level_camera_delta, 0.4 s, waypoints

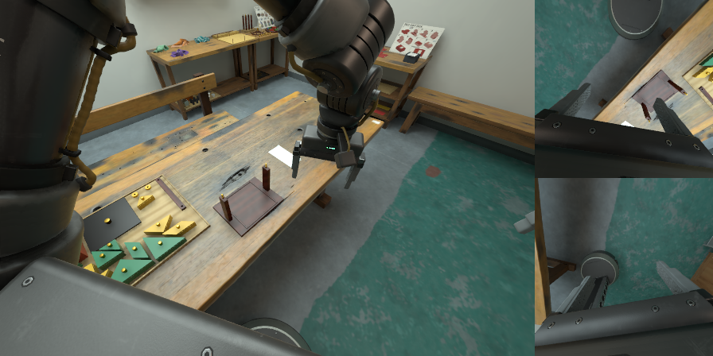R 548 339 164, 0 100 0, 96 0 -27, 110. L 125 339 308, 0 100 0, -96 0 27, 110. Base. Head 16 48. Camera 1547, 0 74 67, 100 0 0

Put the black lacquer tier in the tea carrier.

R501499498500500500500 L500500499500500500500 B535501541
